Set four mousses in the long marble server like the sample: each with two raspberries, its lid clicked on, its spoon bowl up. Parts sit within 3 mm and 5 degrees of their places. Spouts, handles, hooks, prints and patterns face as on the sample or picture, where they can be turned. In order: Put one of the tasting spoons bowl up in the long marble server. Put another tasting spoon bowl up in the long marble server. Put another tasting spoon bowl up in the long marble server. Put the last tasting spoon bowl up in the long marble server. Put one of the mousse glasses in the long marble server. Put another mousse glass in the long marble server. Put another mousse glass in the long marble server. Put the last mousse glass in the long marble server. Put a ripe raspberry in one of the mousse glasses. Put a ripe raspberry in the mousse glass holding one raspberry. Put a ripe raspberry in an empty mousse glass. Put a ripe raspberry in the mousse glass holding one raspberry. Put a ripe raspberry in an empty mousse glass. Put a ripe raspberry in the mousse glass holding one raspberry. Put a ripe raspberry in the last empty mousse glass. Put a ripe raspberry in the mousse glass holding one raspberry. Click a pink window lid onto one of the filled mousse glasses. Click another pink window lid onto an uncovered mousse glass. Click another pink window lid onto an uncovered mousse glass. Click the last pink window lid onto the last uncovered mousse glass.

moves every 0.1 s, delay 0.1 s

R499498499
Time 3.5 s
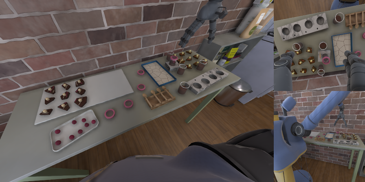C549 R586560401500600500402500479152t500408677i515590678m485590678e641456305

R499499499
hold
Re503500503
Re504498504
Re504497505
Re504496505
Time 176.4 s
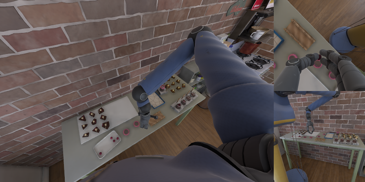C549 R519686330510599504471506405001t500487677i515509677m485513679e585550386

R553501526502496498500e578491471
R553499527502496499500e575489467
R553499527502497498500e574491461
R553499526502497498500e569494458
R552497527502496498500e564492455
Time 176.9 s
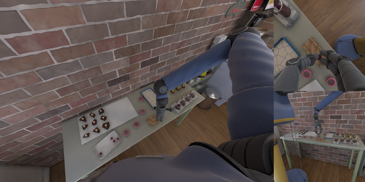C549 R549689346512599507478510403001t500487677i515509677m485513679e625548370

R551499526501496499500e561498452
R551497529502496498500e555497452
R551499530502496498500e547500454
R548500532502496498500e542506455
R545499534502496499500e541519453
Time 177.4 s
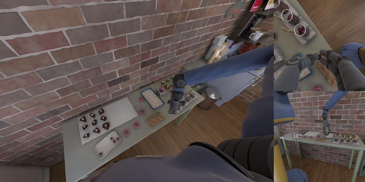C549 R577689363513599511486512402001t500487677i515509677m485513679e656545345

R544498534502496498500e537528453
R545499533502496498500e529523459
R546498535502496498500
R545499535502497498500
R540498531502497498500
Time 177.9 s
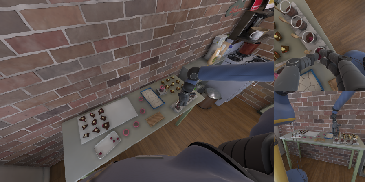C549 R603688383514598514494515401001t500487677i515509677m485513679e672553324

R533498526502497499500
R524501519502498499500
R515505512
R506504505501499499500
hold
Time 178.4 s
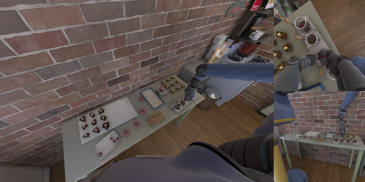C549 R620690397515597516498516401001t500487677i515509677m485513679e676554318

hold
hold
hold
R499499499
hold
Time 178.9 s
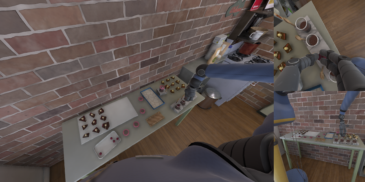C549 R620690397516597517499517401001t500487677i515509677m485513679e676554318

hold
hold
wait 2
R498497498e500498501
Re500498501
R498497499
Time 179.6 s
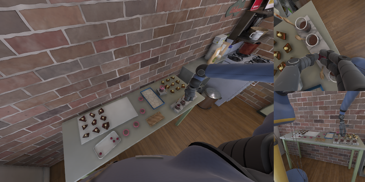C549 R620690397516597517499517401001t500487677i515509677m485513679e676554318

hold
hold
R499506499
R500513499
R500509499
R500502498
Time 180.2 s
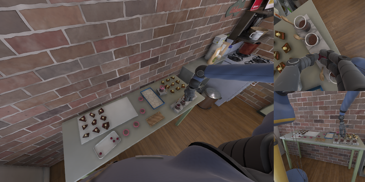C549 R620692397516597516499517401001t500487677i515509677m485513679e675554319

hold
hold
Rt500501500
Rm500499500
Rt500499500i500501500m500501500
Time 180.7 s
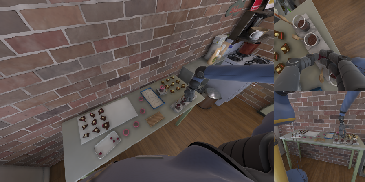C549 R620694397516597517499517401001t500487677i515509677m485513679e675555319

Rt500498500i500503500m500502500
Rt500496500i500504500m500504500
Rt500495500i500506501m500505500
Ri500505501m500503500
Ri500504501
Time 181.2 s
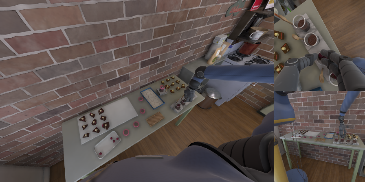C549 R620694397516597517499517401009t500483677i515513677m485517679e675554319

hold
Rt500499500i500502500
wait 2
R498489497499496500500m500500499
R498481494497491501500
R497487488492481503500
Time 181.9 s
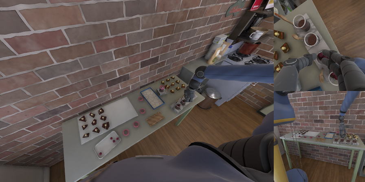C549 R620692397516597516502516401014t500481677i515518678m485518678e676554318

R496498484489471504500e503498494
R497503484490469504500e503498495
R497503485491471505500e502500496
R497501488493478505500
R498500492495485504500
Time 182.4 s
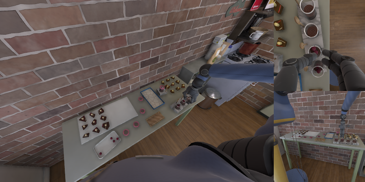C549 R619691389504600504548502412014t500481677i515518678m485518678e678553314

R499499495498492502500
R499499497
hold
R499498499500500500500
hold
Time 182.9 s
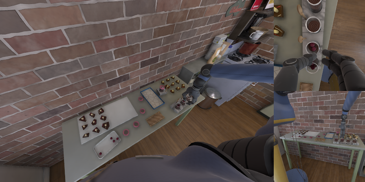C549 R618691387500600501560501420014t500481677i515518678m485518678e679553313

hold
hold
R505501503
R510503507499500500500
R511506508
R510508507500500499500
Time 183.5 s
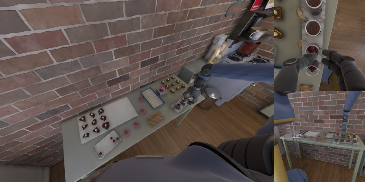C549 R621693390500600499560500420014t500481677i515518678m485518678e678553314

R506511502
R501512499
R499509498
R499505499
hold
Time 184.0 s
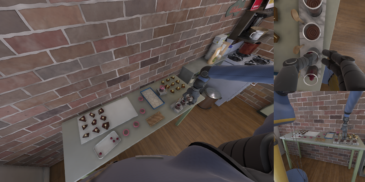C549 R623699391500600499560499420014t500481677i515518678m485518678e677554316

hold
hold
R498498498
R497498498
R496499498
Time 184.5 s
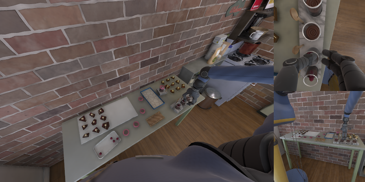C549 R623699391500600500560499420014t500481677i515518678m485518678e677555317

R496499497
R496498497
R497498497
R498498498
hold
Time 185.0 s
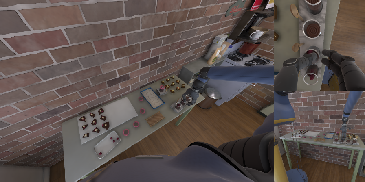C549 R622700390500600500560499420014t500481677i515518678m485518678e677555317

hold
R499492499
R499485499
R498482498
R496483496
R492487493
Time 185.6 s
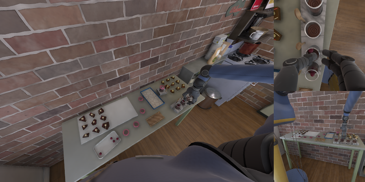C549 R621695390500600500560500420014t500481677i515518678m485518678e678554315

R488493492
R491497494
hold
hold
hold
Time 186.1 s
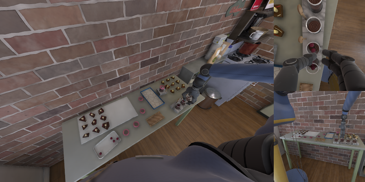C549 R618692387500600500560499420014t500481677i515518678m485518678e678554314

hold
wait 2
R501501499505500503500t500492500i500509500m500508500
R503503499509500507500t500485500i500515500m500515500
R505504499511500509500i500514500
R505504500513500509500
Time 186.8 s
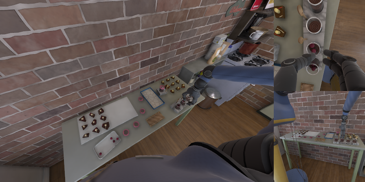C549 R619693387497600504560505420022t500476677i515522678m485521678e682555307

R504505500513500509500
R504504500513500509500
R504504500512500509500
R504503500511500508500
R502501500507500505500
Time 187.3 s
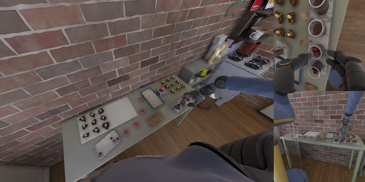C549 R621696389480594527557534425044t500466677i515533678m485533678e688557288

R501499499
hold
hold
hold
R500502498
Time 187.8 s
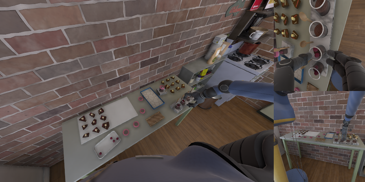C549 R621696390475591532555541427044t500466677i515533678m485533678e690557283

R501506498
R501508498
R500509498
R499507499
R499506499
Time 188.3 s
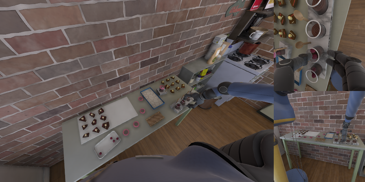C549 R622700390475591532555541427044t500466677i515533678m485533678e689558285

R499505498
R499503499
R500501499
hold
hold
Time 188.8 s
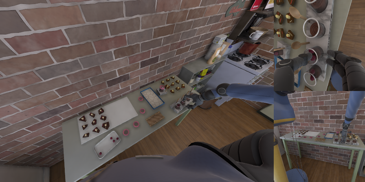C549 R622703390475591533555541427045t500466677i515533678m485533678e689558287

hold
R498492499
R497484498
R497481498497500497500
R496484497494500495500
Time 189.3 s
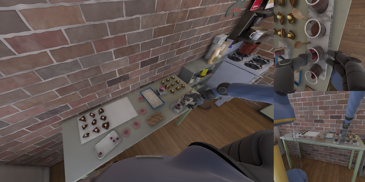C549 R621700389475591533555541427045t500466677i515533678m485533678e689558285

R494489499490500493500
R494494499487500491500
R494497499486501490500
R494497498487501490500
R494496497487500490500
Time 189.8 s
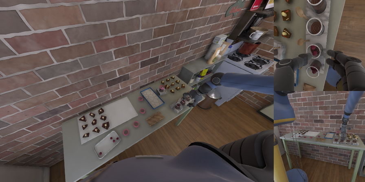C549 R620696388488598516558520421045t500466677i515533678m485533678e685557298

R495496498489500491500
R496497499493500494500
hold
hold
hold
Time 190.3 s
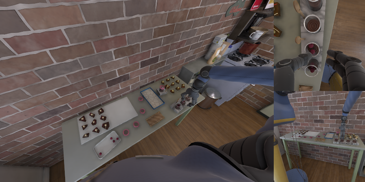C549 R619695387500600501560501420045t500466677i515533678m485533678e679556313

hold
hold
hold
R501500499504500503500
R502501500509500507500
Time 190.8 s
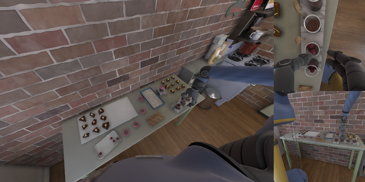C549 R618695387500600500560500420044t500466677i515533678m485533678e678556313

R504500499511500508500
R504500500512500509500
R504501501513500509500
R503501501513499509500
R502500501512499509500
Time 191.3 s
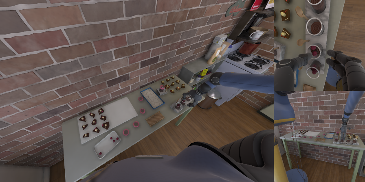C549 R620697389486597519558524422045t500466677i515533678m485533678e686557295

R503500500510500508500
R502499500
R501498499503500501500
hold
hold
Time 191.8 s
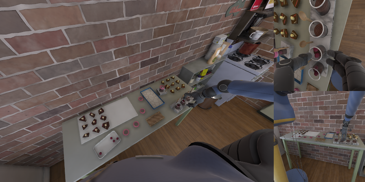C549 R621697390476592532555540427045t500466677i515533678m485533678e689557285

hold
R500503498500500501500
R500508498
R500509498
R499508499
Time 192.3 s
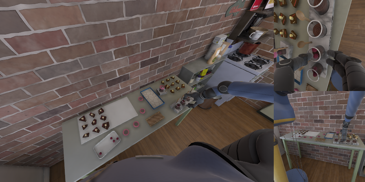C549 R621699390475591532555540427045t500466677i515533678m485533678e689558285

R499506499
R499504498
hold
R499499499
hold
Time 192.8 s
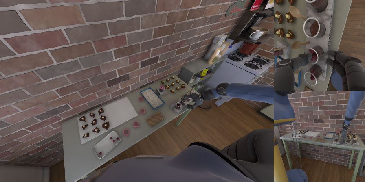C549 R621703390475591532555541427045t500466677i515533678m485533678e689558287

hold
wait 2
R500498500
R501498501
Rt500499499
hold
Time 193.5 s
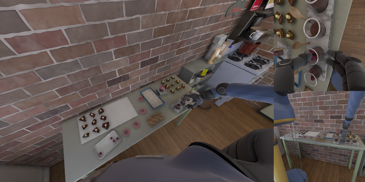C549 R622703390475591532555541427045t500466677i515533678m485533678e689558287

hold
hold
R501499500
Rt500500501
R501498500
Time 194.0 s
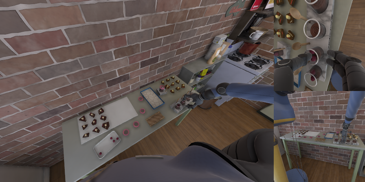C549 R622703390475591532555541427045t500465676i515533678m485533678e689558287

hold
hold
hold
R500499497
R501499496
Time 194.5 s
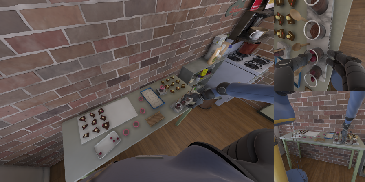C549 R622703391475591532555541427045t500465677i515533678m485533678e689558287

Rt500501500
hold
hold
R499499498
R500499498
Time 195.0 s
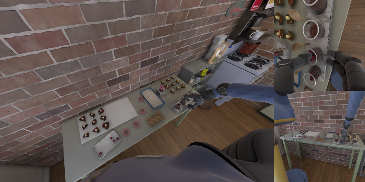C549 R623703390475591532555541427045t500465677i515533678m485533678e689558287

hold
hold
Rt500501500
hold
hold
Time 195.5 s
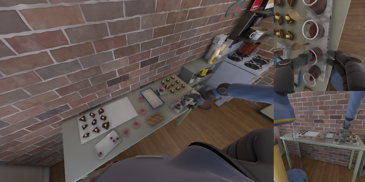C549 R623703390475591532555541427045t500465677i515533678m485533678e689558286

R500498497
R501498496
hold
hold
R499499499
